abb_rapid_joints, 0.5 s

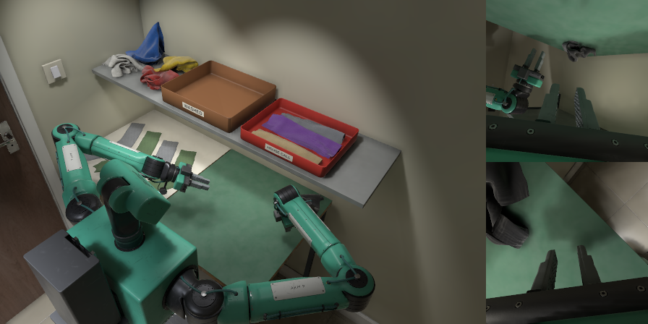R joints 93 48 -92 112 -100 81 -77, 586 -202 848, 24 4 -97, -59 -78 -18, 29. L joints 102 67 -103 142 -136 29 53, 479 111 956, 56 -72 -41, 79 62 0, 22. Torso joints 484. Base. Camera -263 -590 1960, 61 44 -66, 60 -80 3
T_ROB_R: MoveAbsJ [92.9,48.2,-92.4,112.2,-100.3,80.6,-77.1], vmax, fine, tool0;
T_ROB_R: g_MoveTo 28.9;
T_ROB_L: MoveAbsJ [101.7,67.0,-103.1,142.1,-135.9,29.0,52.6], vmax, fine, tool0;
T_ROB_L: g_MoveTo 22.4;
Set_torso [483.8];
Set_base [0.0,0.0,0.0];

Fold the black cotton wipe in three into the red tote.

T_ROB_R: MoveAbsJ [93.6,44.7,-94.5,109.7,-103.9,82.9,-81.9], vmax, fine, tool0;
Set_base [-0.1,0.0,0.0];
